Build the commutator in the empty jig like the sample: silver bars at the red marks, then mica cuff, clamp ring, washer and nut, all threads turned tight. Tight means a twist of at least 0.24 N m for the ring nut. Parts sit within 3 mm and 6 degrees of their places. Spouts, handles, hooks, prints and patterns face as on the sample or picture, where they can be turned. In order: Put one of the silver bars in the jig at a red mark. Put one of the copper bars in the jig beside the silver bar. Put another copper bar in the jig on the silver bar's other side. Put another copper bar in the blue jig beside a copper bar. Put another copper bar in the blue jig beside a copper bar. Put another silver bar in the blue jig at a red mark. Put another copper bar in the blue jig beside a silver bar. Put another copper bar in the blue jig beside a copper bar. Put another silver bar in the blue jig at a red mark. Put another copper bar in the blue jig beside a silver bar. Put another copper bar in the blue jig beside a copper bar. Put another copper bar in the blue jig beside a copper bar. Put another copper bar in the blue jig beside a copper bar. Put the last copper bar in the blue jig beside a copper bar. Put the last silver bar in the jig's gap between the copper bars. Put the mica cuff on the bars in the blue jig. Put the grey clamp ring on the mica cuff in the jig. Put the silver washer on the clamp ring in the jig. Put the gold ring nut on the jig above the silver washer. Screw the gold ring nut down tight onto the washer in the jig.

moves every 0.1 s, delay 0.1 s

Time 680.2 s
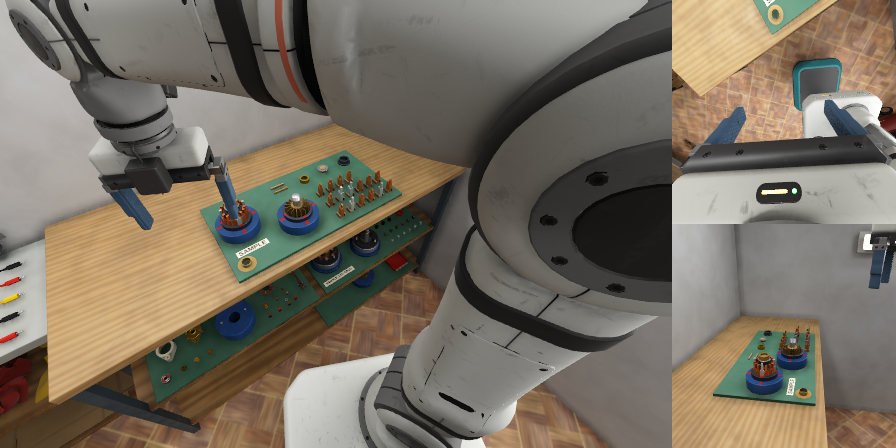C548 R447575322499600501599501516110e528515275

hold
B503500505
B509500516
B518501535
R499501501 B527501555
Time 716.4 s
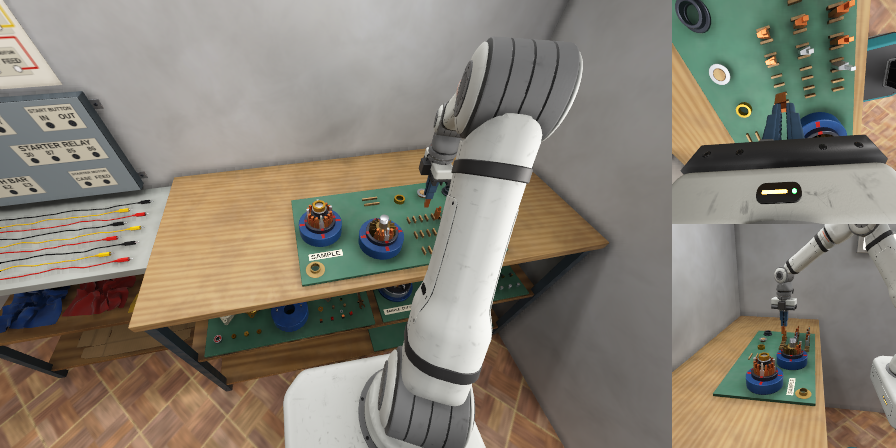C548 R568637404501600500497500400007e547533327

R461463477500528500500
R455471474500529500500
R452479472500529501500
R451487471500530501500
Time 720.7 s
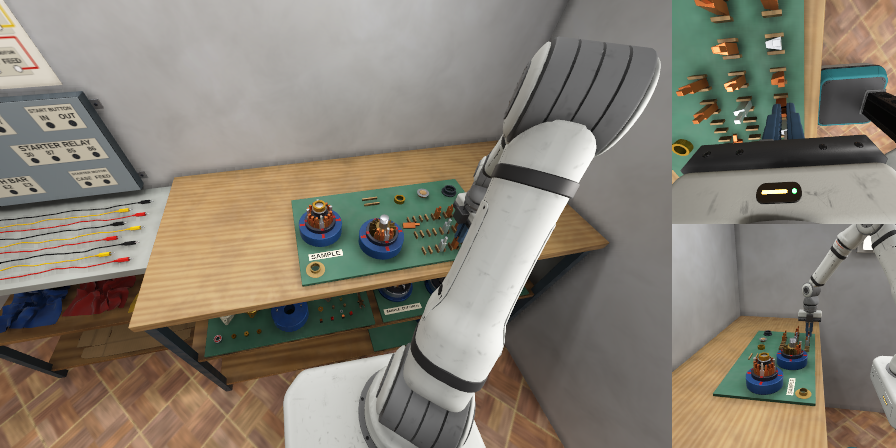C548 R590657378500600500518500402007e558532321

R500497500
R500491500
R500479500
R500465499500499500500
R491456500500493500500
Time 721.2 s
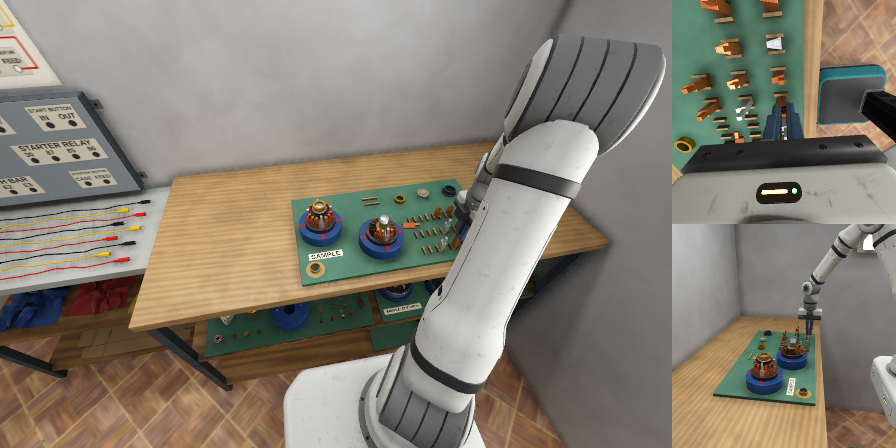C548 R590653378500600500518500402007e557530319

R475455500500483500500
R458464501500475500500
R446477501500471500500
R440489501500470501500
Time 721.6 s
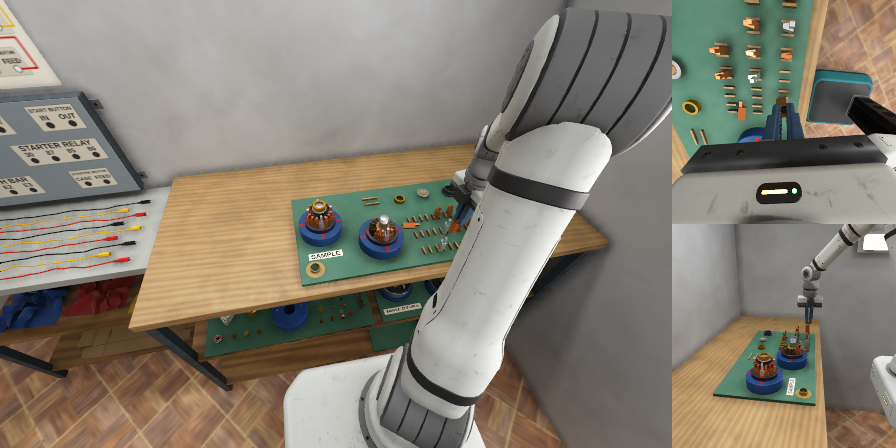C548 R581636378501600501538500407007e548523309

R438496501499470501500
R441500501499472501500
R446502501500476501500
R458504501500483501500
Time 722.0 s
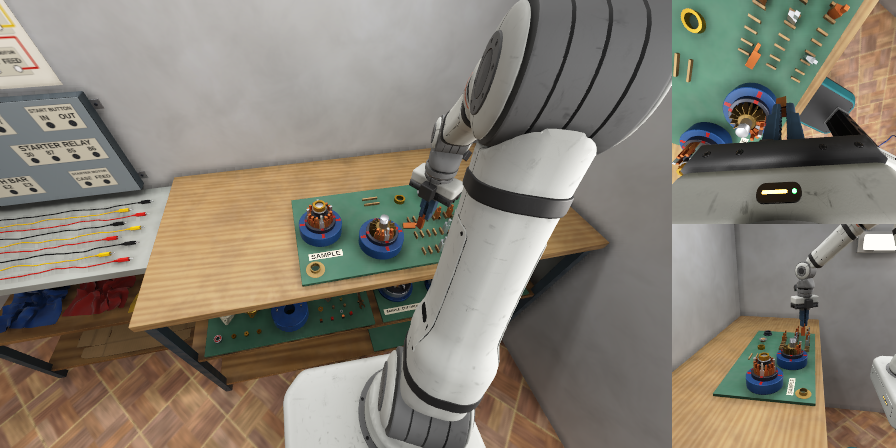C548 R557633379501600500572499431007e539521305

R472505500500491501500
R486505500
R495503500500499500500
hold
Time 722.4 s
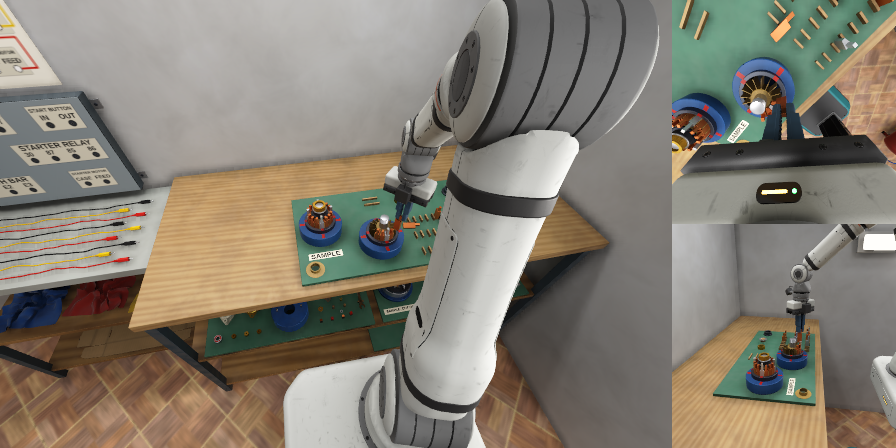C548 R544635379500600500582500443007e535520305

hold
hold
R500504500
R499509501
